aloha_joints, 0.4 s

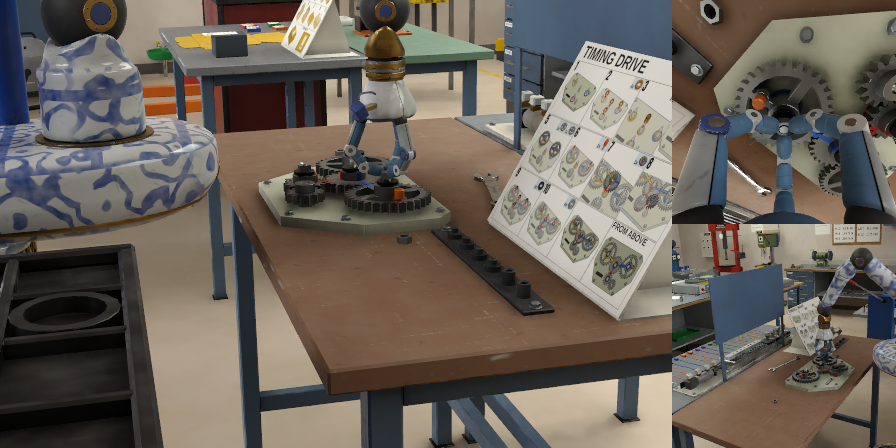R joints -24 41 -21 111 25 33 -122, 491 55 66, 0 0 -100, -32 95 0, 14, tips 0 -15 132, 13 7 132, -13 8 132. Torso joints 578. Base. Camera 71 -1472 452, 21 94 -28, 97 -22 -3
[-0.421, 0.711, -0.365, 1.935, 0.441, 0.573, -2.135, 0.10, 0.000, -0.015, 0.132, 0.013, 0.007, 0.132, -0.013, 0.008, 0.132, 0.578, 0.000, 0.000, 0.000]

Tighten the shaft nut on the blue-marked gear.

[-0.590, 0.775, -0.582, 1.932, 0.693, 0.643, -1.412, 0.00, 0.000, -0.013, 0.130, 0.010, 0.005, 0.130, -0.010, 0.005, 0.130, 0.579, 0.000, 0.000, 0.000]
